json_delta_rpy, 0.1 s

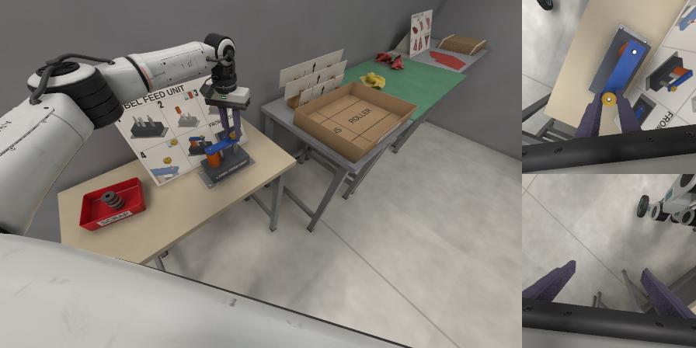R 334 -496 342, 0 0 -100, 0 100 0, 128. L 610 241 148, 0 0 -100, 1 100 0, 27. Camera 144 19 548, 61 15 -78, 24 -97 0

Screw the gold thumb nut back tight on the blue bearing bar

{"left": {"grip": 0.35}}
